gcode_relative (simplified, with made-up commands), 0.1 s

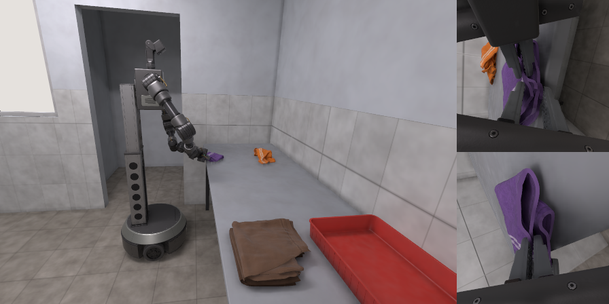R 470 -73 30, 59 66 -47, -31 -35 -88, 5. L 441 -42 22, 89 -23 -40, -39 10 -92, 25. Base. Camera 186 -1798 638, 25 92 -30, 97 -24 4

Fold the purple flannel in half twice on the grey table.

T1 G91 G1 X0.0 Y0.0 Z0.0 A0.0 B0.0 C0.0 S1.8
T2 G91 G1 X-0.2 Y0.2 Z1.0 A0.0 B0.0 C0.0 S14.8
